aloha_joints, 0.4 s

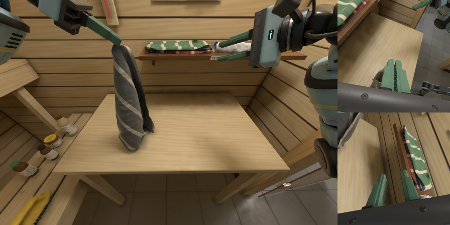R joints 98 35 -22 113 -110 82 -56, 574 -159 1177, 66 63 -40, 52 -1 85, 28. L joints 122 35 -43 83 108 -90 159, 560 136 1208, 17 -77 -62, -98 -21 0, 2. Torso joints 355. Base. Head 0 42. Camera 215 0 1263, 74 0 -67, 0 -100 0
[2.123, 0.608, -0.746, 1.451, 1.887, -1.575, 2.773, 0.02, 1.708, 0.612, -0.384, 1.970, -1.921, 1.437, -0.979, 0.25, 0.355, 0.000, 0.000, 0.000, -0.002, 0.732]

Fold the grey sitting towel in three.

[2.124, 0.608, -0.746, 1.451, 1.887, -1.575, 2.772, 0.05, 1.708, 0.612, -0.384, 1.969, -1.921, 1.437, -0.979, 0.25, 0.355, 0.000, 0.000, 0.000, -0.004, 0.732]
